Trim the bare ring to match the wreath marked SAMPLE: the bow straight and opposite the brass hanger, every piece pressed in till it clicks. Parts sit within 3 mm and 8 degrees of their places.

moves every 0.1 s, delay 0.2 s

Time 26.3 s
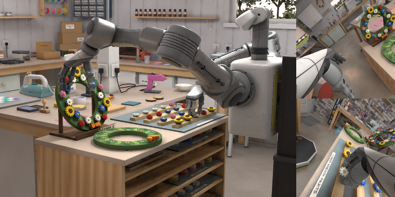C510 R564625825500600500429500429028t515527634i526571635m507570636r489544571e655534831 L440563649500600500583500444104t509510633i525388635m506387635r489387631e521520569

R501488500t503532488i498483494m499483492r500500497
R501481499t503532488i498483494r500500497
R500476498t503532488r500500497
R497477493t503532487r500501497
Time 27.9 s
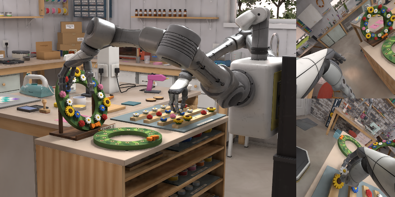C510 R538610783501600500429501429022t515531634i526570635m506569635r489546560e631526832 L440563649500600500583500444104t509510633i525388635m506387635r489387631e521520569

R474500455t502532487
R474500456t502532487e452503489
R474500456t502532487e452506487
R474499456t502532487e454509486
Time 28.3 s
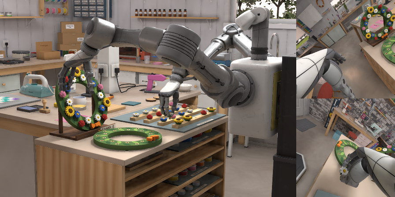C510 R526610763501600500429501429022t515531633i526570635m506569635r489546560e611525829 L440563649500600500583500444104t509510633i525388635m506387635r489387631e521520569

R474500456t502532487e455512484
R474500456t502532487e455511480
R474500456t502532487
R473500456t502532487
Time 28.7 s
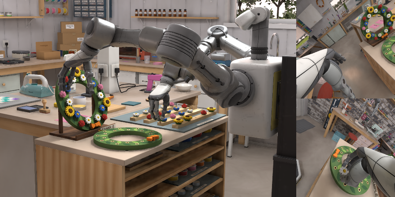C510 R514611744501600500430501429022t515531633i526570635m506569635r489546560e590527823 L440563649500600500583500445104t509510633i525388635m506387635r489387631e521519569

R474501457t502532487
R476504460t502532487
R479508466t501532487
R486508477t501532487
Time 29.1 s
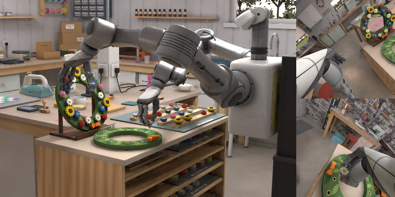C510 R502611725501600500430501429022t515531633i526570635m506569635r489546560e571531812 L440563649500600500583500444104t509510633i525388635m506387635r489387631e521519569

R492506488t501532487
R497503496t501532487
Rt501532487
Rt501532487
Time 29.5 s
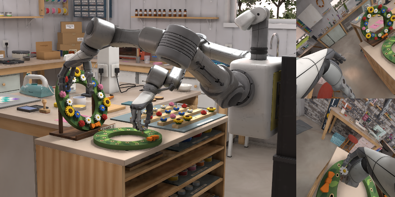C510 R496615716501600500429501429022t515531633i526570635m506569635r489546560e562536804 L440563649500600500583500444104t509510633i525388635m506387635r489387631e521519570

Rt501532487
Rt501532487
Rt501532487
Rt501532487
R502499501t501532487
Rt501532487
Rt501532487
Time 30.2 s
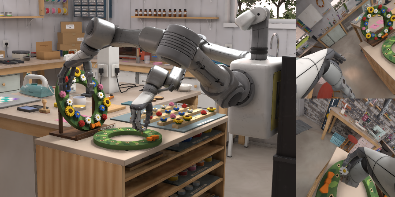C510 R496615716500600500429500429022t515531633i526570635m506569635r489546560e561537804 L440563649500600500583500444104t509510633i525388635m506387635r489387631e521519569

Rt501532487
Rt501532487
Rt501532487
Rt500532487i497483494
Rt500532487
Rt500532487
Rt500532487
Rt500532487
Rt500532487
R501503500t500532487e498500498
R501511500t500532487
R501515499t500532487
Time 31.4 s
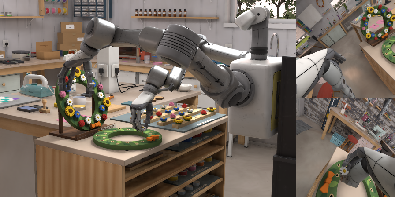C510 R496615716500600500429500429022t515531633i526570635m506569635r489546560e562537804 L440563649500600500583500444104t509510633i525388635m506387635r489387631e521519569

R502515499t500532487
R502513500t500532487
R502511501t500532487
R501510500t500532487
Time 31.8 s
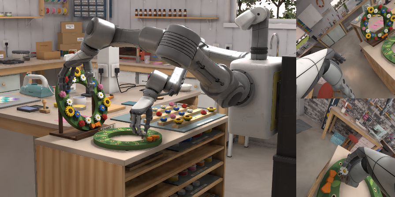C510 R496620716500600500429500429022t515531633i526570635m506569635r489546560e560542804 L440563649500600500583500444104t509510633i525388635m506387635r489387631e521519569

R501512500t500532487
R501512501t499532487
R502511501t499532488m500485494
R502512501t499532487
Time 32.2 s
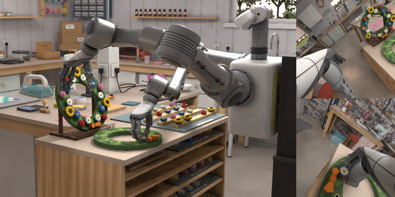C510 R496625716500600500429500429022t515531633i526570635m506569635r489546560e560547804 L440563649500600500583500444104t509510633i525388635m506387635r489387631e521519569

R502511501t503533487i497485495
Rt503533487
Rt503533487
Rt503533487
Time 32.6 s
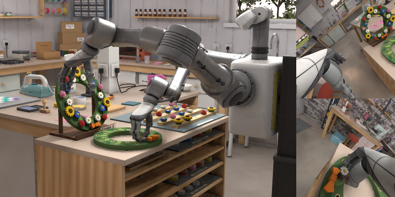C510 R495626716499600500429499429022t515531633i526570634m507569634r489546560e560548804 L441563649500600500583500444104t509510633i525388635m506387635r489387631e521519569

R502508501t501517495i499492498m499492497
R502503501t500500501i500499500m500499500
R502500501t500499500i500501500m501500500
R502499501m501500500
R503496501t500500499i500501500m500501500
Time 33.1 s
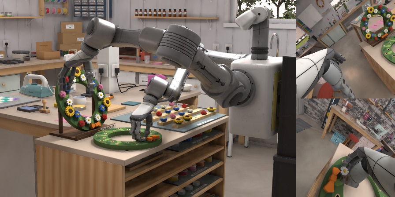C510 R495626716500600500429500429024t515530634i526571635m506569635r489546560e560548804 L440563649500600500583500444104t509510633i525388635m506387635r489387631e521520569

R503493500m500501500
R502487500t500497500i500503500m500503500
R502480500i499503500m500503499e501479497
R502477504m500503499r500500501
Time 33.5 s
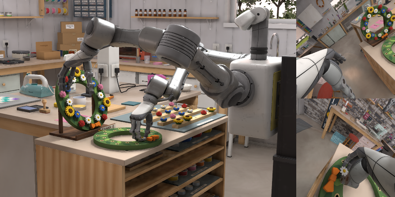C510 R496625716500600500429500429028t515528633i526573635m507572635r489546560e560547805 L440563649500600500583500444104t509510633i525388635m506387635r489387631e521519569

R503479511500502500500i500501500m500502500r500498505
R506483524500504500500m500502501r500499506
R508487538500505500500t500499501r500499506
R510492547500505500500r500499505
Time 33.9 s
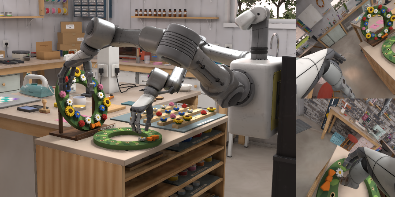C510 R496616718500600500429500430034t515526633i525576635m507575634r489545562e562538805 L440563649500600500583500444104t509510633i525388635m506387635r489387631e521519569

R511496550500506500500r500499504
R511498551500506499500e532491521
R510499552500506499500e533489519
R510499552500506500500r500500501e532493517
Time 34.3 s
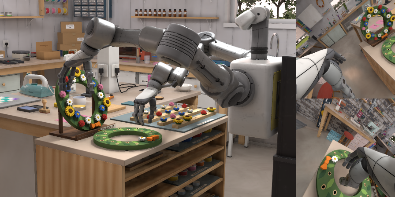C510 R500613737499600500423499436035t514525634i526576635m507576635r489544570e576535816 L440563649500600500583500444104t509510633i525388635m506387635r489387631e521519569

R511500552501507500500e532494516
R511500552501507500500
R510500552501506500500
R510499552500506500500
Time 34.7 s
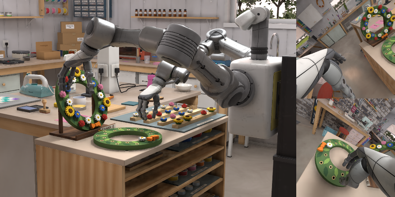C510 R504613760500600499417499444035t514525634i526576635m507576635r489544571e591531825 L440563649500600500583500444104t509510633i525388635m506387635r489387631e521519569

R510499552500506499500
R511500552501506499500
R511499552501507500500e523497505
R511499552500507500500
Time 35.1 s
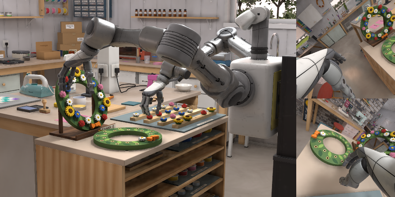C510 R508613783500600499412499452035t514525634i526576635m507576635r489544571e605530829 L440563649500600500583500444104t509510633i525388635m506387635r489387631e521519569

R510499552500506500500
R510500552501506500500
R510501552501506499500
R510502550501506499500e511505503
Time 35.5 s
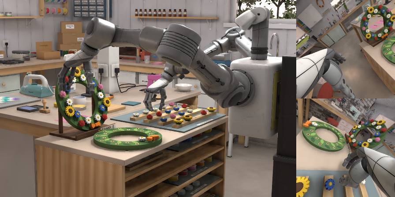C510 R513613806499600499408499461035t514525634i526576635m507576635r489544571e616530832 L440563649500600500583500444104t509510633i525388635m506387635r489387631e521519569

R509504545501506500500e508507503
R508505535501505500500e505506502
R506506522500503500500
R503503511
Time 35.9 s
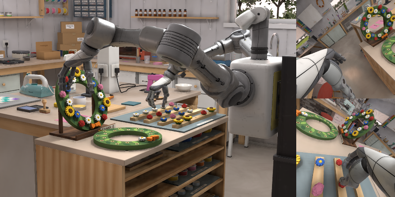C510 R517614827500600500405500469035t514525634i526576635m507576635r489544571e623533834 L440563649500600500583500444104t509510633i525388635m506387635r489387631e521519569

hold
hold
hold
hold
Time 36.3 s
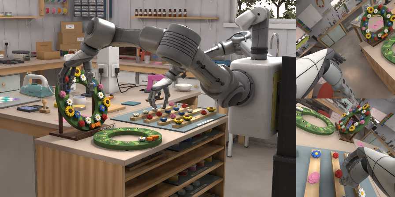C510 R518616834500600500404500471035t514525634i526576635m507576635r489544571e624534834 L440563649500600500583500444104t509510633i525388635m506387635r489387631e521519569

hold
R500500499
hold
R501499499
hold
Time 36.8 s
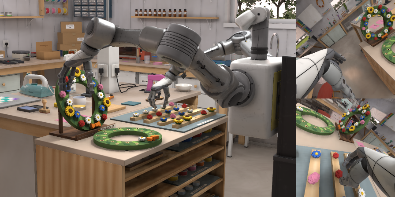C510 R518616833500600500404500471035t514525634i526576635m507576635r489544571e623534834 L440563649500600500583500444104t509510633i525388635m506387635r489387631e521519569

hold
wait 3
R500508499
R500517498
R500519499
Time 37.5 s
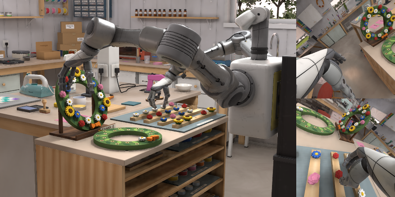C510 R518616833500600500404500471035t514525634i526576635m507576635r489544571e623534834 L440563649500600500583500444104t509510633i525388635m506387635r489387631e521519569

R500516499t500502500m500498500
R501512500t501506500i500497501m500495500
R502506500
R502502499t501505500i500496500m500495500
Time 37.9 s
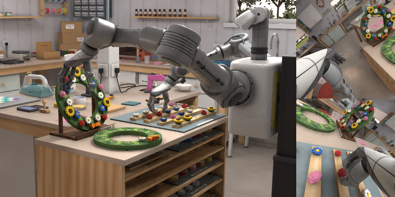C510 R517623833500600500404500471035t514525634i526576635m507576635r489544571e621538835 L440563649500600500583500444104t509510633i525388635m506387635r489387631e521519569

Rt500501500i500494500m500495500
R501500500t500499500i500494500m499500500
Ri500497500m500501500
Rt501515496i499495498m500494498r500500499
